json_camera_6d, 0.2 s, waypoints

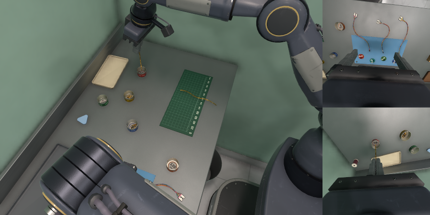R -81 -194 735, -21 44 88, -49 73 -48, 1. L -83 199 432, 0 55 83, -37 78 -51, 110. Camera 622, 0 -55 -83
{"right": {"position": [-0.081, -0.194, 0.735], "rotation": [0.845, 0.530, -0.066, -0.493, 0.727, -0.478], "gripper": 0.001}, "left": {"position": [-0.083, 0.199, 0.432], "rotation": [0.931, 0.302, -0.205, -0.365, 0.777, -0.513], "gripper": 0.110}}

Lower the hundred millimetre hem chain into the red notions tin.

{"right": {"position": [-0.080, -0.178, 0.759], "rotation": [0.845, 0.531, -0.067, -0.494, 0.726, -0.478], "gripper": 0.000}, "left": {"position": [-0.083, 0.199, 0.432], "rotation": [0.931, 0.303, -0.205, -0.365, 0.777, -0.513], "gripper": 0.110}}
